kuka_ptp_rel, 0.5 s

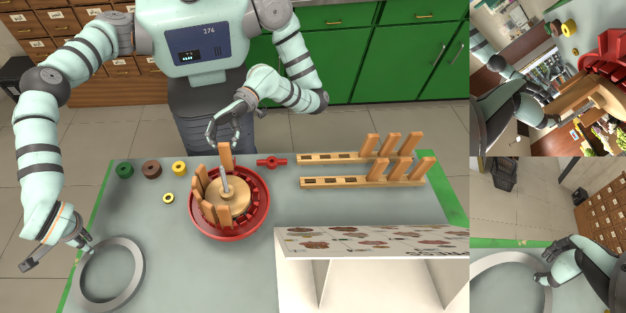R joints 105 46 -123 46 -89 106 -58, 611 -346 60, 24 17 -96, -78 -55 -29, 31, tips 13 17 105, 20 61 105, 6 61 105. L joints 38 27 -26 135 47 -70 -42, 481 20 186, 96 -17 -23, 17 99 -2, 23, tips 12 -21 105, 20 -56 105, 6 -57 105. Torso joints 220. Base. Camera 892 25 686, -60 2 -80, 15 98 -8

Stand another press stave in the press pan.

R: PTP_REL {A1 -0.03, A2 -0.02, A3 0.00, A4 -0.07, A5 0.01, A6 0.02, A7 -0.05}
R: GRIP(30.8)
L: PTP_REL {A1 -1.89, A2 -0.13, A3 -1.10, A4 -0.29, A5 -2.20, A6 2.86, A7 -2.00}
L: GRIP(7.7)
